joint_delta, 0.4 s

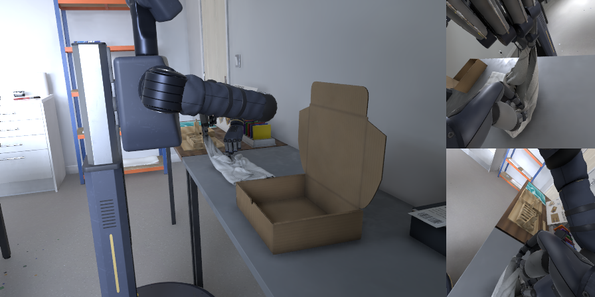R joints 76 -14 -87 97 60 -65 28, 286 277 127, 0 0 -100, 10 99 0, 0, tips 14 45 121, 17 53 123, 7 45 63, -10 43 56, -22 42 51. L joints 78 63 -100 104 119 -71 -96, 386 250 23, 0 0 -100, 59 81 0, 0, tips 15 -39 123, 17 -53 124, 7 -45 63, -10 -43 56, -22 -42 51. Torso joints 638. Base. Camera -38 -1119 433, 27 93 -25, 96 -28 -4

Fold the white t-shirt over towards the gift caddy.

Rt505524487i505474485m500500500r500500500l501500501 L527520524500520452505500t503479491i504521490m500500501r500500500l501501501 B500500500
